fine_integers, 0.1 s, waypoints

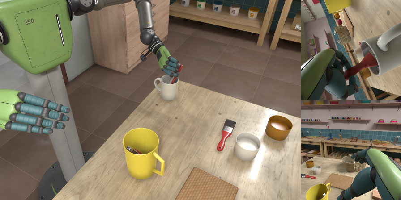R 594 -267 387, 25 70 -67, 90 8 43, 96, tips 15 -12 123, 21 106 124, 4 106 125, -13 107 122, -28 104 102. L 518 364 144, 78 45 -43, -49 87 4, 9, tips 18 -30 107, 18 -63 108, 6 -45 63, -10 -43 56, -22 -42 51. Camera 1036 -440 768, -50 58 -64, 76 65 0
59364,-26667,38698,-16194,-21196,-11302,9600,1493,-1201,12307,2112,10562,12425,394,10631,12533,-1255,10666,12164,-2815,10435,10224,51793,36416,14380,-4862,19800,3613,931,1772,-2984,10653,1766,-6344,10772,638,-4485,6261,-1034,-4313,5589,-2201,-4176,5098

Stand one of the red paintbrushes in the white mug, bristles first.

59366,-26674,38706,-16197,-21197,-11304,9600,1492,-1201,12307,2112,10562,12425,393,10631,12533,-1256,10666,12163,-2815,10434,10224,51784,36408,14363,-4866,19807,3612,990,1772,-2884,10653,1766,-6444,10772,639,-4362,6408,-981,-4199,5577,-2119,-4069,5209
